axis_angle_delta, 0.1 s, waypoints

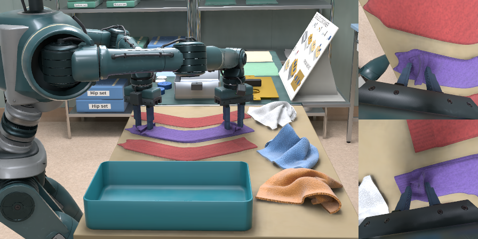R 580 -69 21, 0 0 -100, -100 -3 0, 35. L 327 49 20, 1 -1 -100, 60 -80 1, 34. Base. Camera -140 -1514 576, 33 89 -32, 93 -36 -3

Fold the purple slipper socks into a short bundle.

right position: 0.4 0.0 0.0; rotation: 0.37 0.16 0.92 0.5; gripper: 4.4
left position: -0.3 0.3 0.0; rotation: 0.68 -0.24 -0.69 0.6; gripper: 4.3
base: 0.0 0.0 0.0
